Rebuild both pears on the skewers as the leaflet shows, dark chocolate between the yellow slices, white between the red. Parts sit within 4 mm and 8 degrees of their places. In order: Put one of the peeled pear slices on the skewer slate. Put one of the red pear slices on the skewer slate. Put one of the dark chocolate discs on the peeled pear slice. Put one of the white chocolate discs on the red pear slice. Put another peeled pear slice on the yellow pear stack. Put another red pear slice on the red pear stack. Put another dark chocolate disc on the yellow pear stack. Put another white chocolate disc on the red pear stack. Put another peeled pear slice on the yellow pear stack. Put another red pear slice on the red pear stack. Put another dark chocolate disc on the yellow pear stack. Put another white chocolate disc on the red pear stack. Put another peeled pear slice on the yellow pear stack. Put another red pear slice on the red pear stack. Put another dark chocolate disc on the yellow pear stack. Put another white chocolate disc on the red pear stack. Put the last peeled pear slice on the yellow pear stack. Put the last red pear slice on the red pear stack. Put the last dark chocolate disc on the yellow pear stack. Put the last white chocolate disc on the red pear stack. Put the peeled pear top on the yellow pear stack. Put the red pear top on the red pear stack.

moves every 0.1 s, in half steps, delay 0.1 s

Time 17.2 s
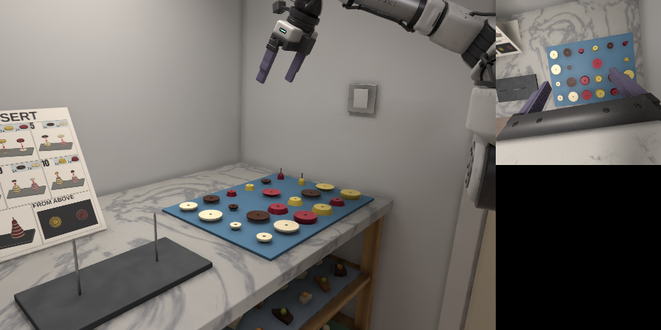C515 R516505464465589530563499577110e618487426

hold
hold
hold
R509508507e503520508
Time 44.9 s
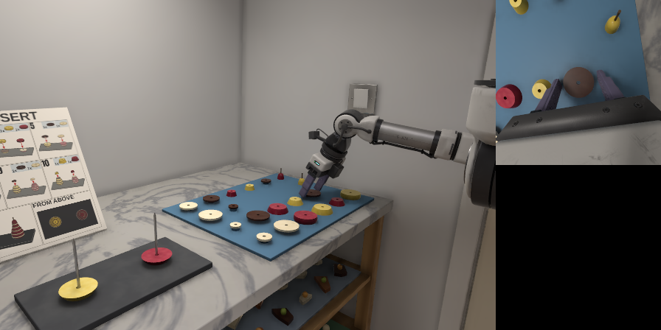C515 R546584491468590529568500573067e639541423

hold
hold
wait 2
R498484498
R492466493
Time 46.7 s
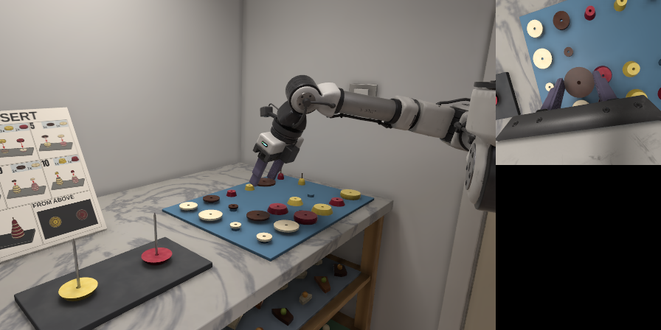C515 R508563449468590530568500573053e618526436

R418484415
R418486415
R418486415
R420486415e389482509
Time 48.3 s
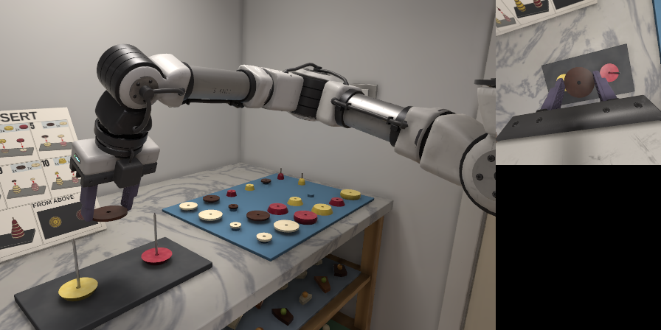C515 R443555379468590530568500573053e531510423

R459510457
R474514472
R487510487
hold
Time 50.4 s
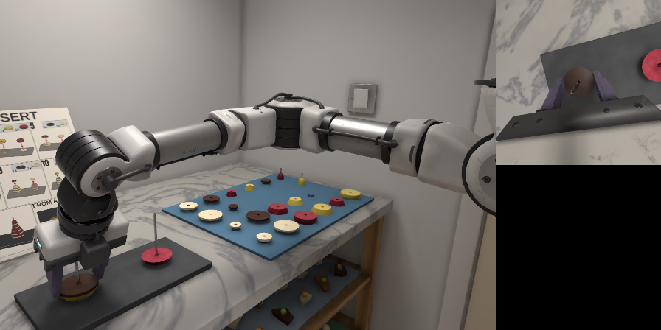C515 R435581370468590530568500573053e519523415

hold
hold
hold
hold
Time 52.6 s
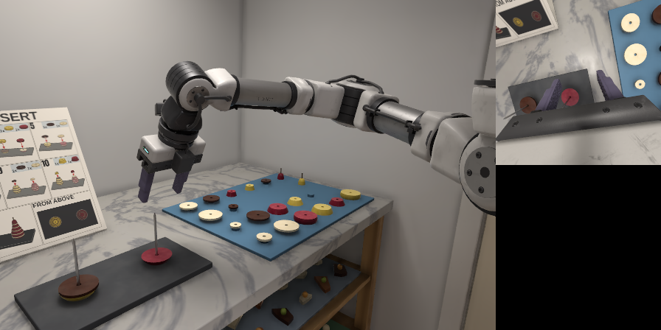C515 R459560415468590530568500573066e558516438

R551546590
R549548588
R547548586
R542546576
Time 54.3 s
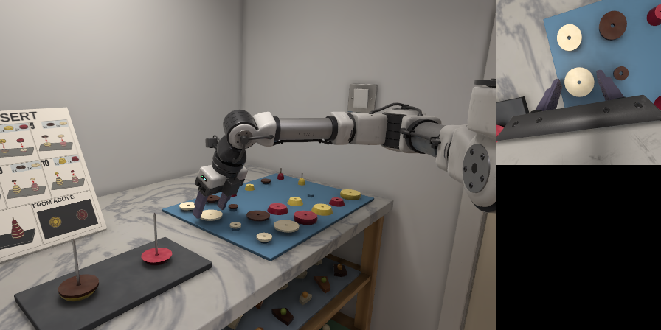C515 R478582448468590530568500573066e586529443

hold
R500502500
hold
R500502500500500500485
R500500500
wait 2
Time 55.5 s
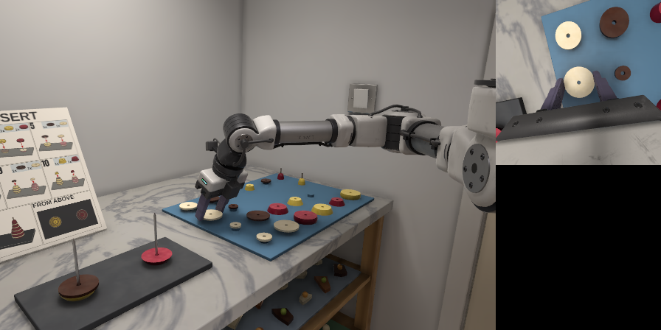C515 R478584447468590530568500573053e586530443

R498468496
R492446479
R483434461
R475434438
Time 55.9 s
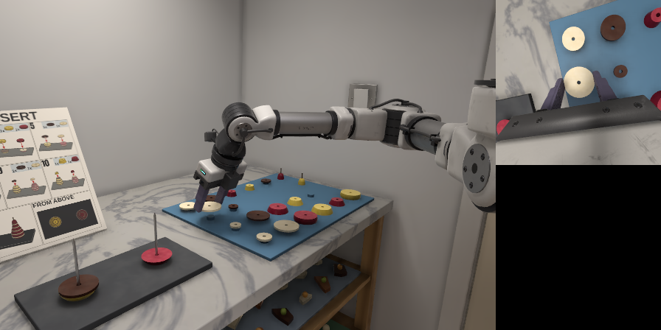C515 R477576445468590530568500573053e586527443

R470440423
R465450411
R463456409
R461460407
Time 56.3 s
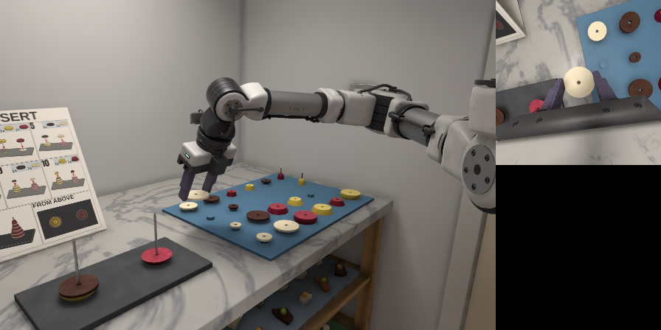C515 R471564429468590530568500573053e576520442

R463466407
R463470405
R463476407
R468484417
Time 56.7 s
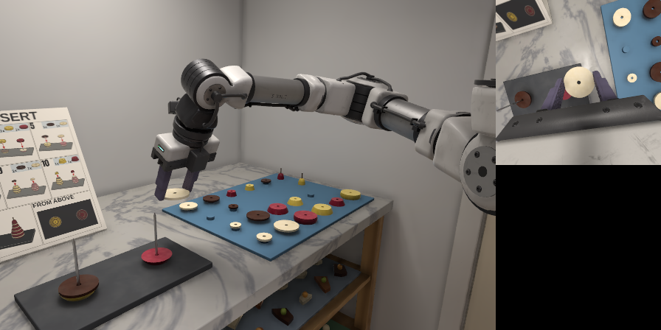C515 R463557407468590530568499573053e558512438

R473494434
R482504454e461506487
R488510471
R495508488
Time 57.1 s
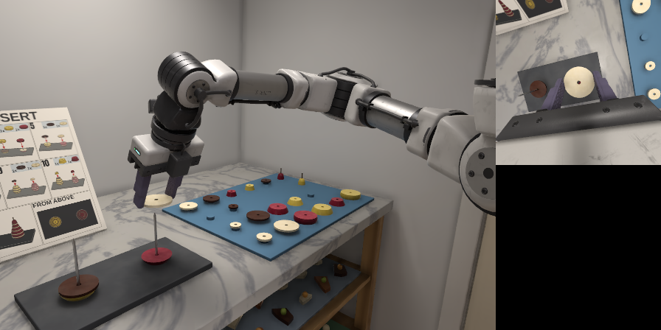C515 R459557396468590530568499573053e549512434

R498504496
hold
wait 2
R500508498
R500518498
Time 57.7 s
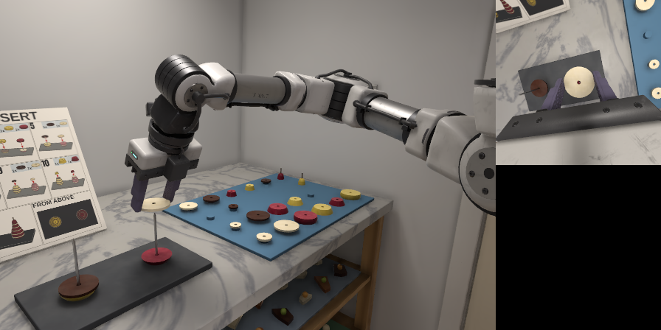C515 R459558396468590530568500573053e548513434

R500526498
R500528500
R500542500
R500558500
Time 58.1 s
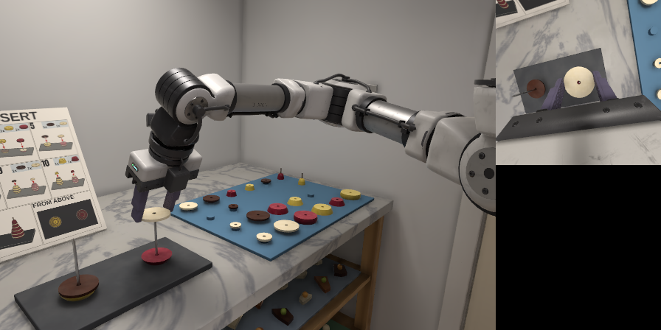C515 R459563396468590530568500573053e548515434

R500570500
R500572500
R500560500
R500542500
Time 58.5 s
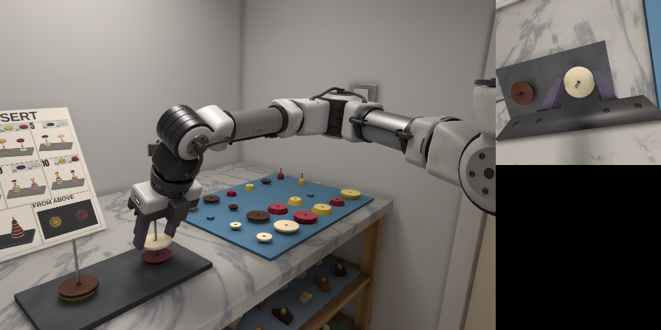C515 R459577396468590530568500573053e548521435

R500524500
R500510500500500502513
R500504500
hold
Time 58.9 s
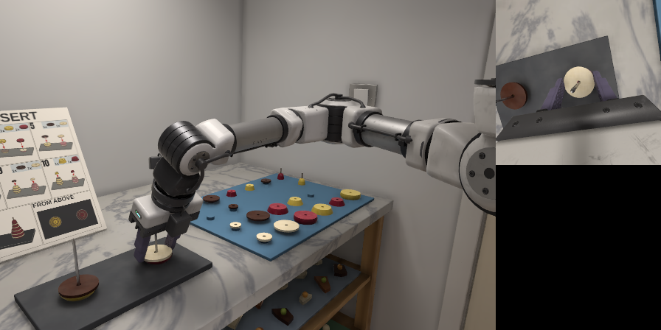C515 R459581396467590530568500573053e548524435

hold
hold
hold
hold
hold
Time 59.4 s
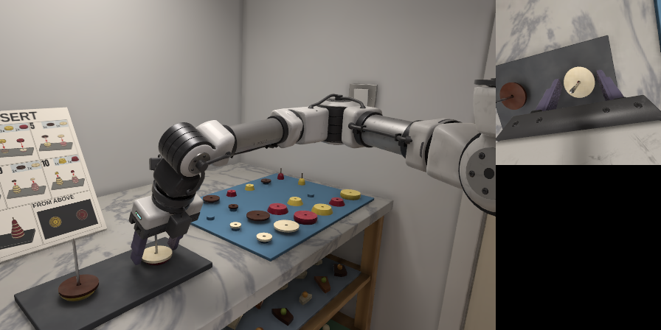C515 R459581396467590530568500573066e548524435

R500482500
R500462500
R500432500
R502410502
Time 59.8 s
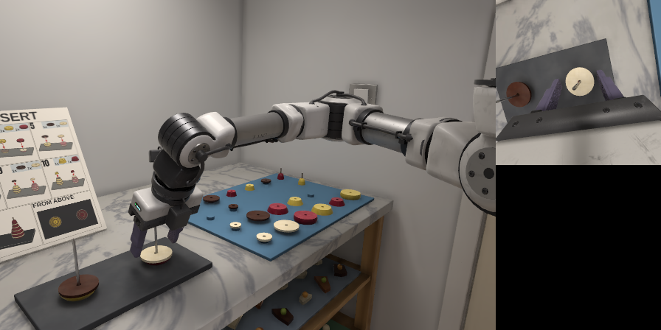C515 R459576396467590530568500573066e548522435

R513398511
R526400522
R551420540
R570442556
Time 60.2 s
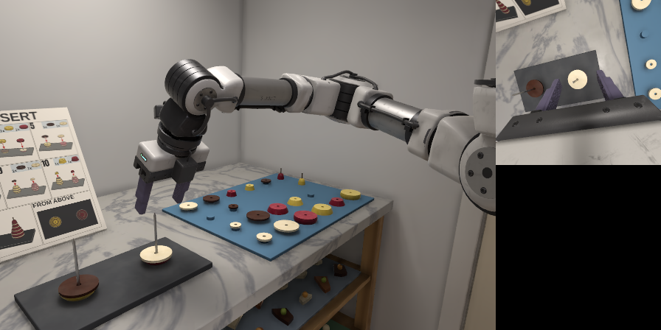C515 R462556399467590530568500573066e552513436

R583466567
R587478571
R589492571e617520517
R589498573e616524509
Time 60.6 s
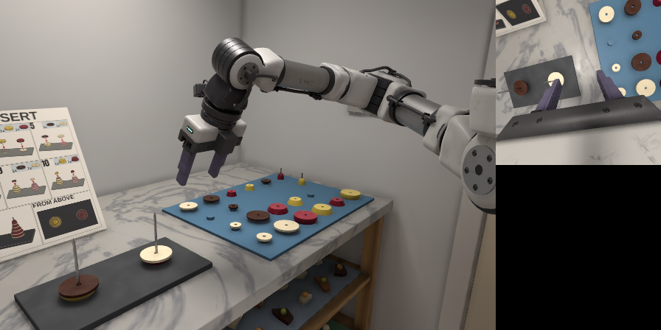C515 R479550412467590530568500573066e572511440

R589506573e614528501
R591508571e617530493
R591512569
R589514571
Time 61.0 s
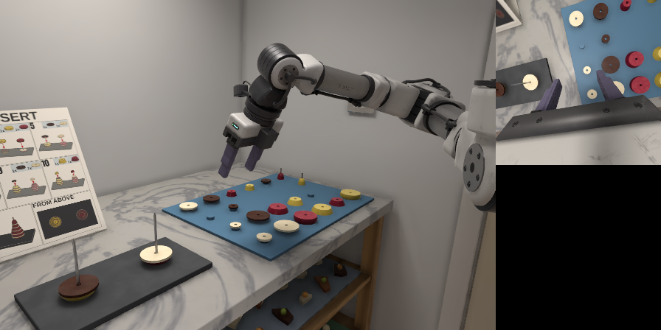C515 R497551427468590530568500573066e596516441

R587518573
R589520571
R589522569
R589522569
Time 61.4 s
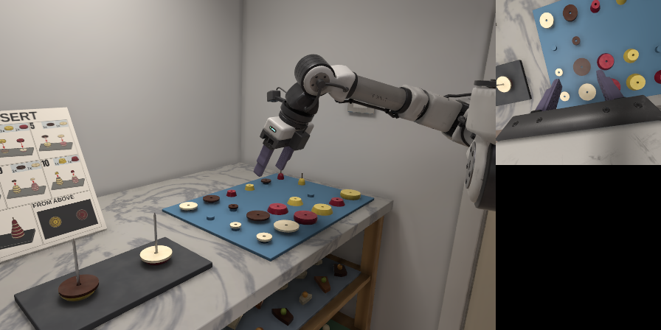C515 R515554442468590530568500573066e619524436

R587526571
R587526571
R589528569
R587528569
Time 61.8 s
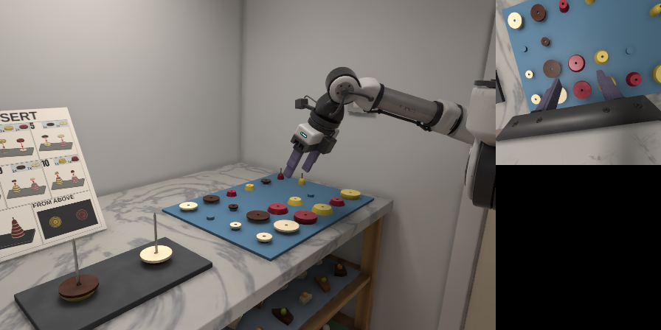C515 R533560457468590530568500573066e636531427

R587532569
R587534569
R587534567
R585534567
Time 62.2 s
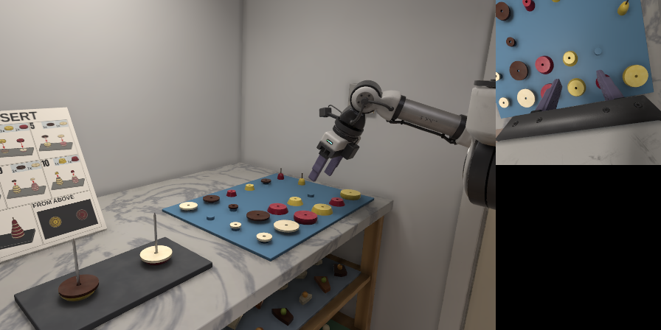C515 R553567473468590529568500573066e649539415

R583536567e523534468
R581538565e516532473
R572538556e512526479
R559536547e509516485
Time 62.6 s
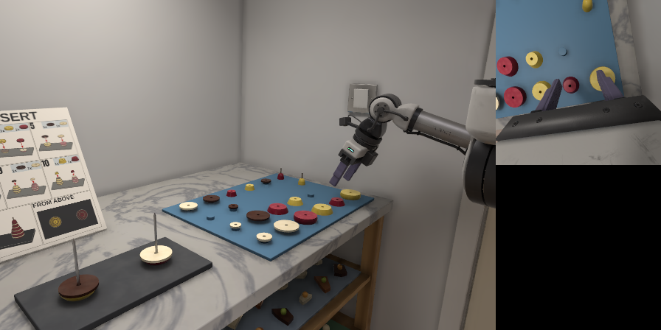C515 R567574485468590529568500573066e652544410

R540530531
R525524520
R511512509
hold
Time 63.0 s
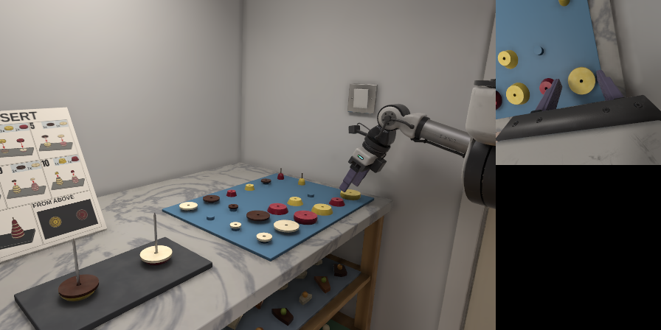C515 R574579491468590529568500573066e653547408

hold
R500500500
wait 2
R500508500
R500516502
R500522502
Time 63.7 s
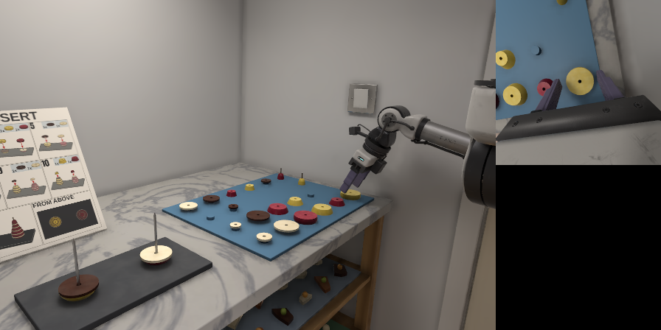C515 R575580491468590530568500573066e653547408

R500522500
R500516500
R500510500
hold
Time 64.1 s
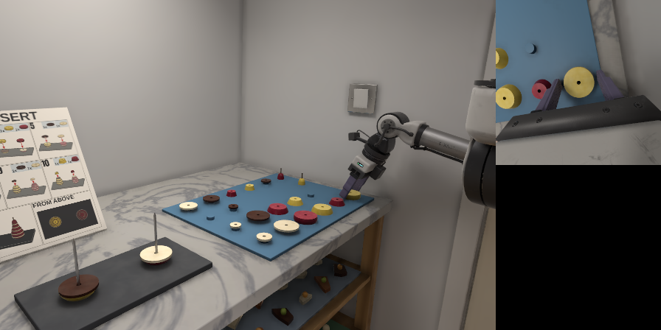C515 R575584491468590530568500573066e653549407

hold
R500500500500500500479
hold
hold
hold
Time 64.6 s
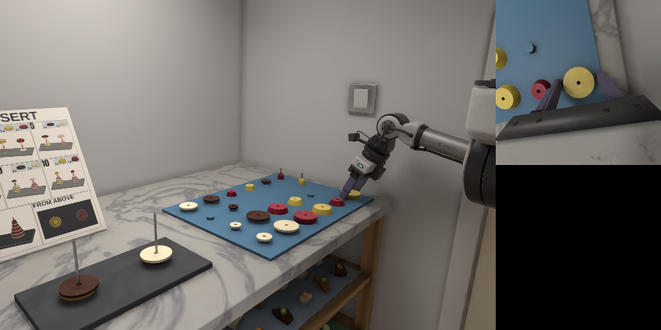C515 R575585491468590530568500573062e653549407

hold
hold
hold
hold
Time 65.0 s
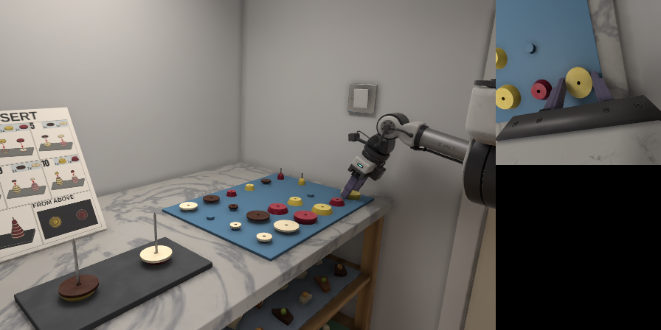C515 R575585491468590530568500573047e653549407

R500482498
R494464494
R472450478
R447448458
R428452442
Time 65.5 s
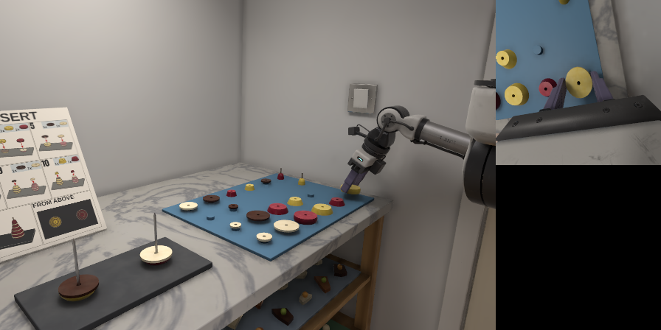C515 R573579489468590530568500573046e653546408

R421458434
R415466429
R413470427
R411474427
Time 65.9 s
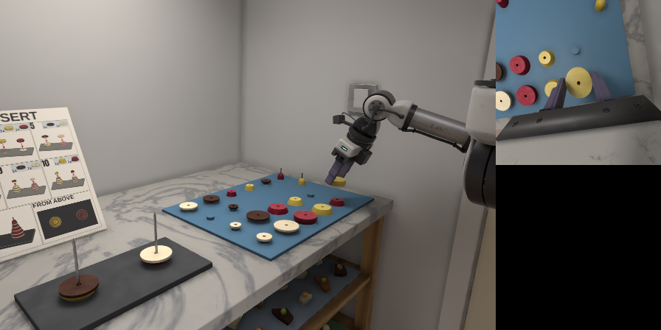C515 R557570476468590530568500573046e650541413

R411476427e463484541
R413478427e454484545
R412480425
R412482425
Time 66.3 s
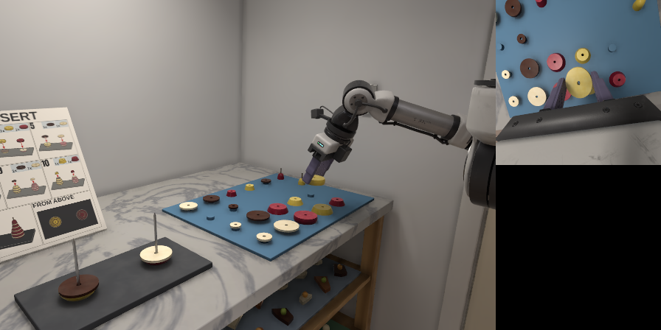C515 R540565461468590530568500573046e643537421

R412484425
R411484427
R411484427
R412484425
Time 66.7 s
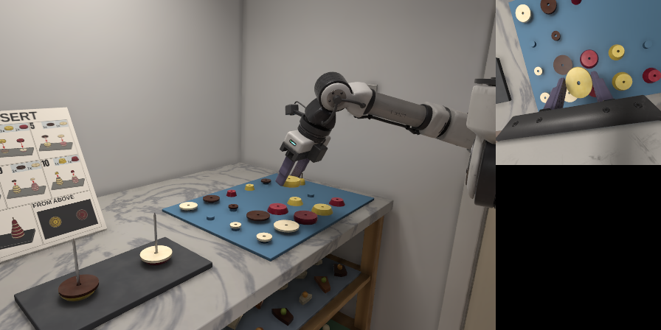C515 R520561443468590530568500573046e623529434

R412486425
R412486425
R412488425
R412488425
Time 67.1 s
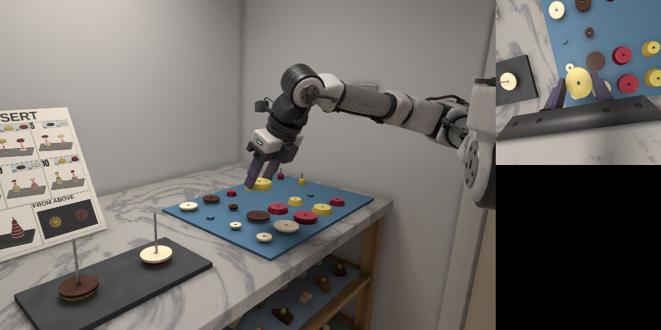C515 R504558430468590530568500573046e607524440

R412490425e377478512
R412490425e373478502
R412490425e376480494
R409490427
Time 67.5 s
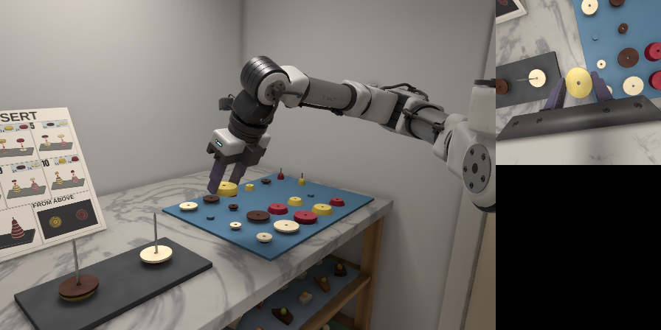C515 R484556412468590530568500573046e575517442

R411492427
R412494425
R412494425500500500500
R412496425
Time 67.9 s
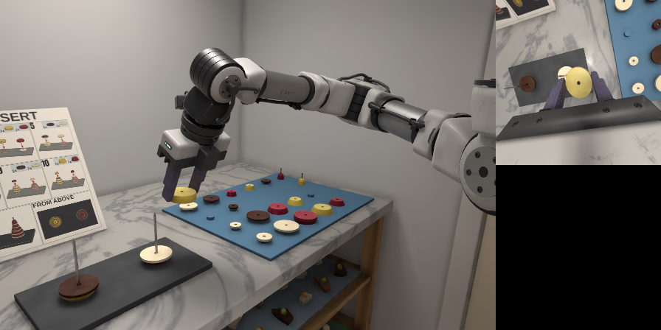C515 R468554399468590530568500573046e557514437

R412496425
R412498425
R413502427
R423504436
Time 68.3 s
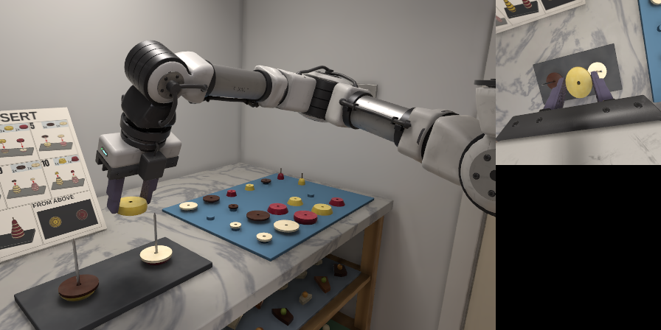C515 R450554383469590530569500573046e535511426

R436508447e438508449
R457510462e459512465
R474514478
R487508491
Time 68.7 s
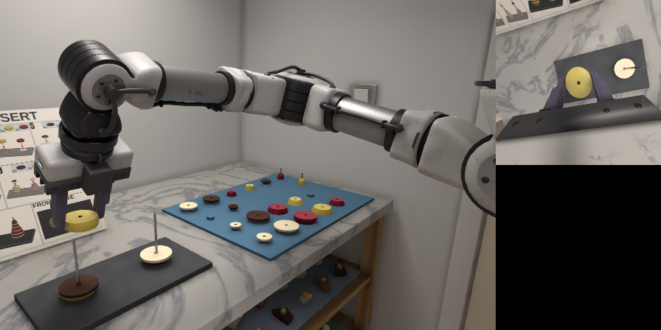C515 R437555371468590530568500573046e521512415

hold
hold
hold
hold
R500510500
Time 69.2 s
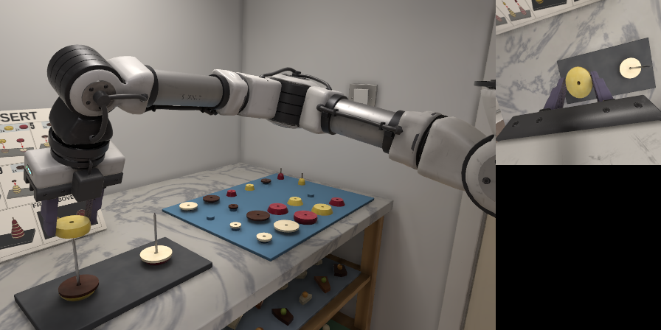C515 R435556370468590530568500573046e520513414

R498518500
R498524500
R498528500
R500540500
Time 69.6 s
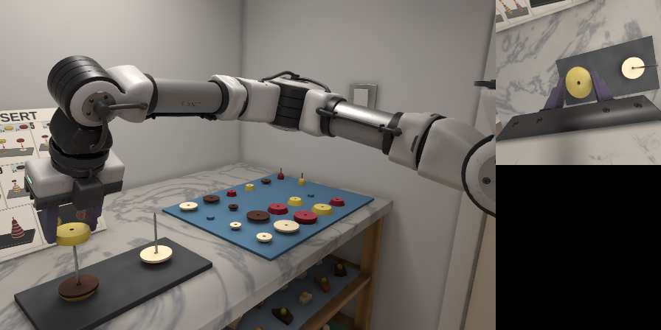C515 R435560370468590530568500573046e519514414

R500554500
R500566500
R500570500
R500556500
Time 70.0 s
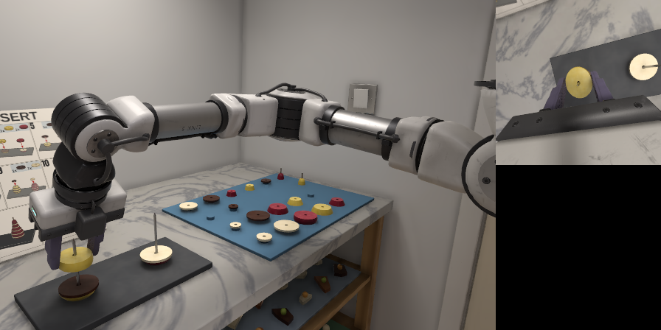C515 R435571370468590530568500573046e519519415

R500540500
R500522500
R500510500500500500520
R500502500
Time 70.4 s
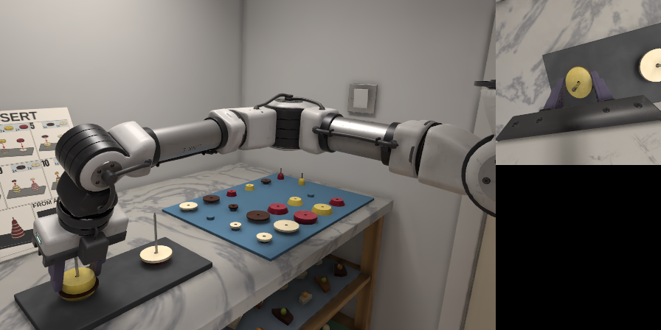C515 R435579370468590530568500573046e519523415

hold
hold
hold
hold
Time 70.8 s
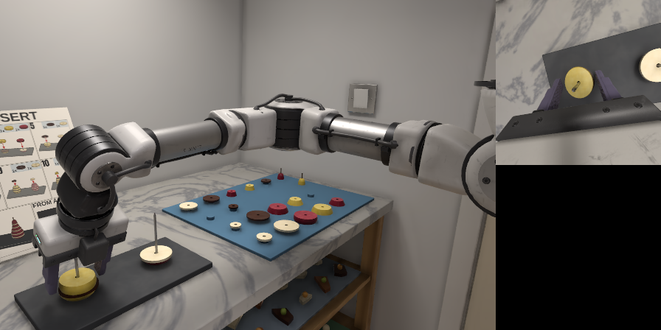C515 R435579370468590530568500573066e519524415

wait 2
R500484500
R500462500
R500432500
R502412502
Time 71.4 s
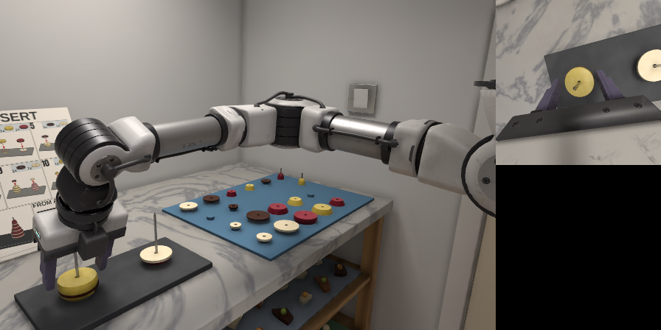C515 R435576370468590530568500573066e519522415

R513402511
R530406524
R555428542
R576454556
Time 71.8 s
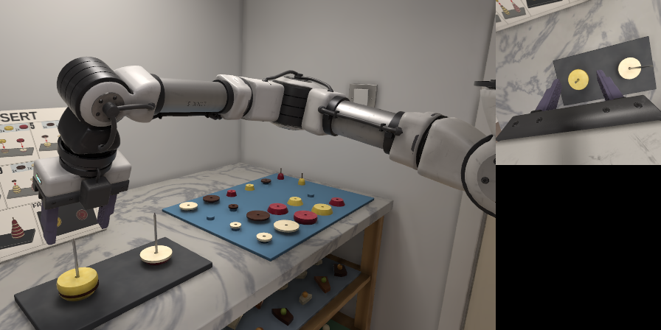C515 R438557372468590530568500573066e522512417

R587478565e585496563
R589492569e591506561
R591502569e598512558
R593510570e602518552
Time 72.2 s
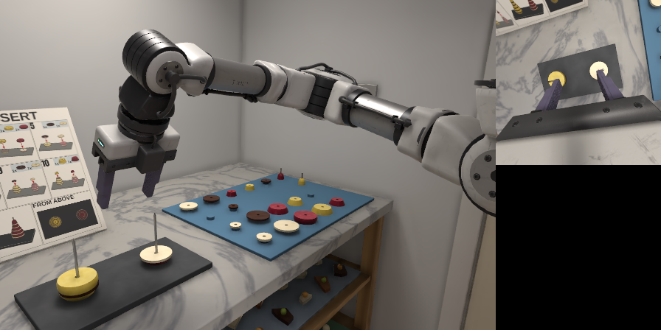C515 R454551385467590530568500573066e539510429

R591514567
R591518569
R591522569
R591524567
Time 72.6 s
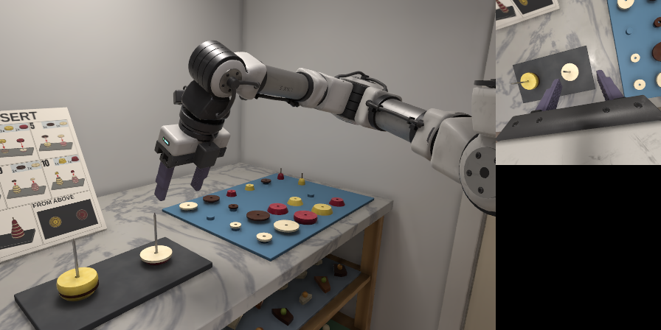C515 R472553399468590530568500573066e560514439

R589526567
R587528567
R587530567500500500500
R589530565
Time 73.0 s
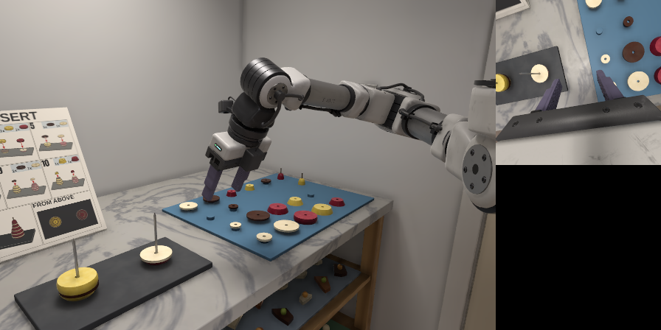C515 R491558413468590530568500573066e586520442

R589532565
R587534565
R587536567
R585536565
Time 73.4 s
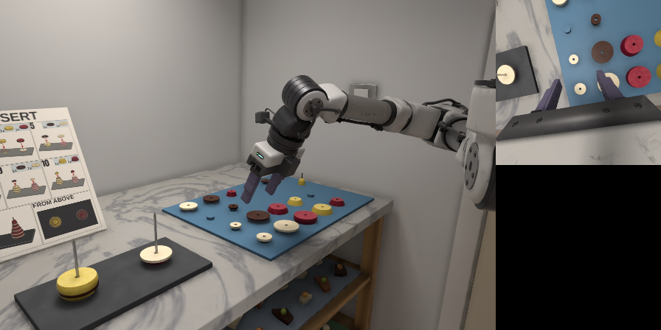C515 R508565427468590530568500573066e612528439

R585540565
R581540563
R572538556
R561534543
